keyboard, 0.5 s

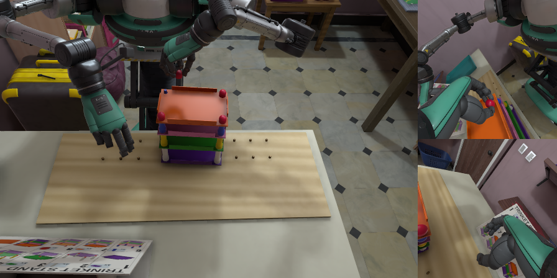R -185 605 447, 0 100 -1, 55 -1 -83, 50, tips 15 14 124, 24 79 126, 6 79 125, -10 40 66, -22 39 59. L -54 572 667, 0 100 1, 100 0 0, 13, tips 15 -32 124, 24 -60 125, 7 -61 125, -10 -43 55, -22 -42 51. Camera 862, 4 80 60, 100 -5 0

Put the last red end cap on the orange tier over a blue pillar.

L> a34 f33 s11 e8 x13 index -1 1 0 middle -1 0 0
